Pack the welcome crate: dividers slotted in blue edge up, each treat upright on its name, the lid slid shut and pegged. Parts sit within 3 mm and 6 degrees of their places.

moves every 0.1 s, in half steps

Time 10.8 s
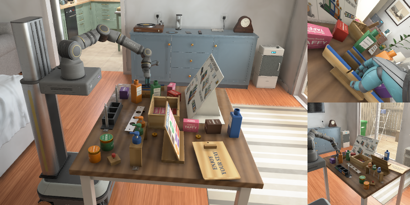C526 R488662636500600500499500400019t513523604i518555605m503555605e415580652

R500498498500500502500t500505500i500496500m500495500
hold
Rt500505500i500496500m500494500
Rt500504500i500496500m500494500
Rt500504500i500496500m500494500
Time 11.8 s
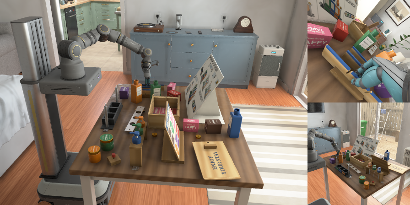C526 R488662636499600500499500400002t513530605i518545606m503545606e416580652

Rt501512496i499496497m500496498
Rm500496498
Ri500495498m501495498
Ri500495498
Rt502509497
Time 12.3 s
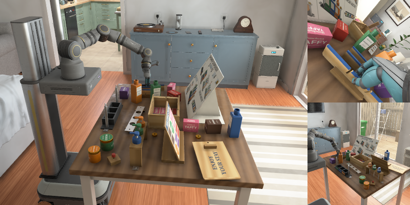C526 R488662636499600500499500400000t513532604i518545605m504545606e416580652

hold
hold
hold
Rt501509497
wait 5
R500476498
R500452498
R500424498
R500406498
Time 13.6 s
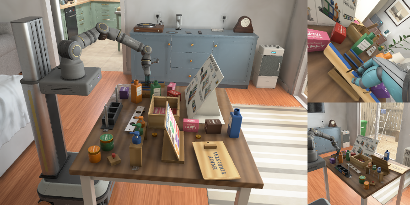C526 R488656636500600500499500400000t513532604i518545605m504544606e414576652

R500386498
R501372496
R504360484500494500500e473436484
R509358469500486498500
R519372437499472496500
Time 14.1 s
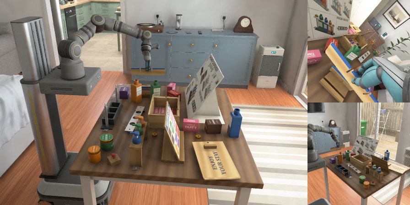C526 R488630634500600500502500400000t514532604i518545605m504544606e410563649

R527394411499458494500
R537428384498444492500
R542458370498436490500
R543482361496432491500
R545494359494430493500
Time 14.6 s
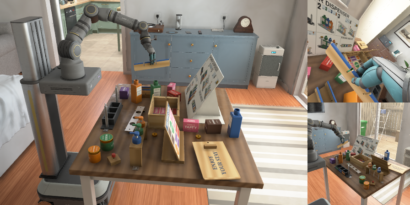C526 R495615612505600500538498408000t514532604i518545605m504544606e405548640

R546500356495430495500
R548502354495430497500
R548502354496430499500
R548500356496430501500
R546498363496432501500
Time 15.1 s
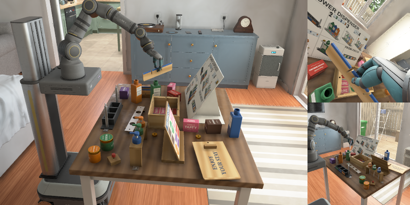C526 R504616583505600500578496437000t514532604i518545605m504544606e411539618

R545498369497436503500
R543506376497440503500
R541520383499444504500
R537546394501448504500
R532568407501456504500
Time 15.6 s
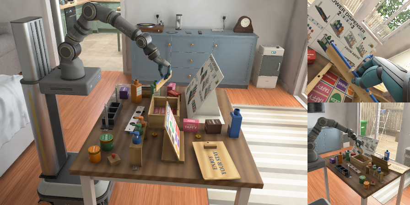C526 R512619559501600499597498475000t514532604i518545605m504544606e419542590

R524592432502466501500
R515606455502478501500e539566434
R508602475502488500500
R503584489
R501554496
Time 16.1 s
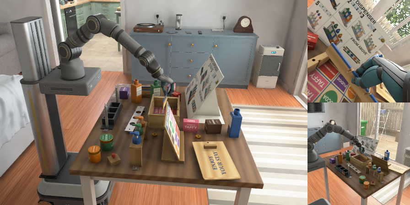C526 R516638549500600500600500491000t514532604i518545605m504544606e426554576

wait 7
R500500500
hold
hold
hold
hold
hold
hold
R500500500498496500500
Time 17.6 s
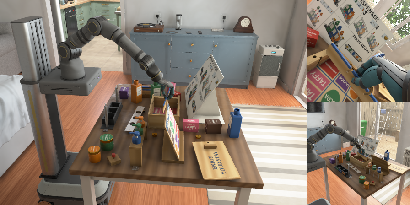C526 R515642549500600500600500491000t514532604i518545605m504544606e426556575

R498500500498492499500
R498502499495486495500
R498502499494482493500
R499504496495484495500
R500508498497488497500
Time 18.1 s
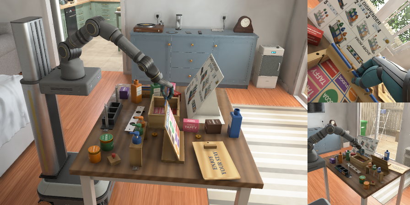C526 R515642549503600497600497500000t514532604i518545605m504544606e425556572

R500512500
R500514500
R500514500
R500514498
R500514500
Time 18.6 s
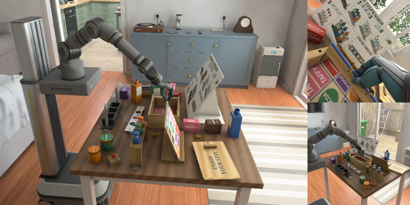C526 R515645549504600496600496502000t514532604i518545605m504544606e425558570

R500514500
R500514500
R500514500
R500514500
R500514500
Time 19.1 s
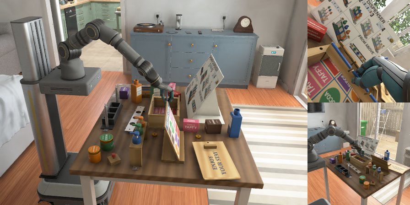C526 R515648548504600496600496502000t514532604i518545605m504544606e426559569

R498516500
R499516502
R500514500
R500514500
R500514500
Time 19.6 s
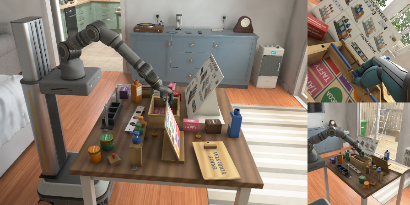C526 R515651549504600496600496502000t514532604i518545605m504544606e426561568

R498516500
R498516500
R498516499
R500516498
R500514498
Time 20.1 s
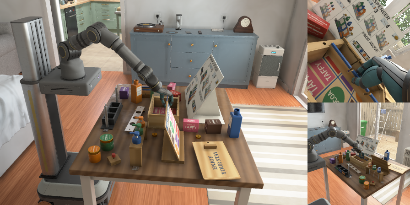C526 R515654549504600496600496502000t514532604i518545605m504544606e427563567

R500514500
R500514500
R500514500
R500514500
R500514500
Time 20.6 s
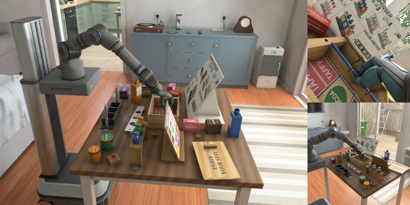C526 R515657549504600496600496502000t514532604i518545605m504544606e427565566

R500514500
R500514500
R500514500
R500516500
R500516500
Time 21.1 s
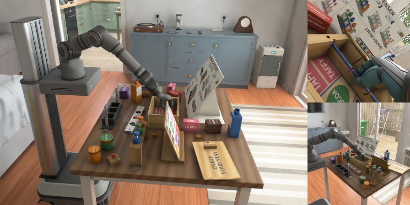C526 R515660549504600496600496502000t514532604i518545605m504544606e428567565

hold
hold
hold
R500502500t500506498i500496499m500497499
Rt500501500i500499500m500499500
Rt500499500i500501500m500501500
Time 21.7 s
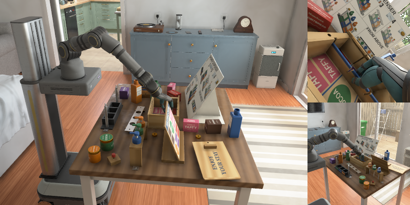C526 R515662549504600496600496502001t514532604i518546605m504544606e428568565

Rt500499500i500502500m500502500
Rt500498500i500502500m500502500
Rt500498500i500503500m500503500
Rt500495500i500505500m500507500
Rt500497500i500504500m500506499
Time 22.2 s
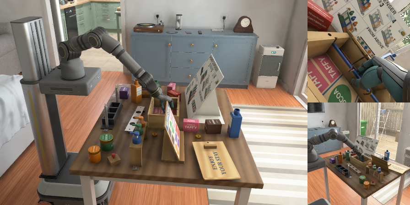C526 R515662549504600496600496502008t513528605i518549605m504548606e428568565

Rt499498500
hold
Ri500501500
hold
R500492500
R500472500
R500446500
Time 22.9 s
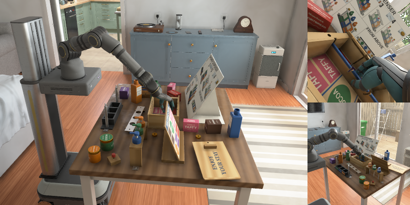C526 R515661549504600496600496502014t513526605i518553605m504552605e428567565

R500418500
R498406500
R500412498
R500432498
R500460500
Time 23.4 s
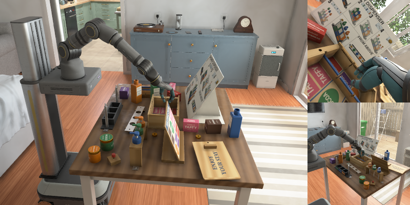C526 R515645548504600496600496502014t513526605i518553605m504553605e425557569

hold
hold
hold
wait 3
R497472505500498500500t500497500i500503500m499503500
R494444516500492498500
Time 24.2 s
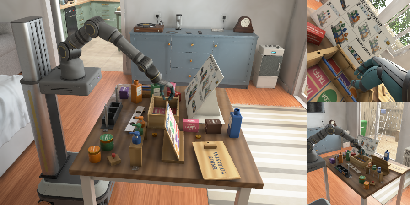C526 R515642549504600496600496502015t513526605i518553605m504553605e424556570

R485420545499474494500t500497500
R471420575498456490500m500501500
R464438602495442487500
R459460616493434487500
R458480622491430488500
